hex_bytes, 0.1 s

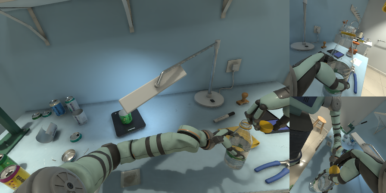R 265 290 239, 0 100 0, -96 0 28, 25, tips 13 17 105, 18 54 106, 4 55 105. L 275 451 285, 74 50 -45, -52 0 -86, 54, tips 13 -6 105, 17 -74 107, 3 -71 106. Camera 567, -8 56 83, 99 14 0

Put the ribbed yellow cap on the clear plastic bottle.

7D37F57F880C80375AE1880080C7FA8008008008008008007E484586A7CA800821837800800800800800800800800800
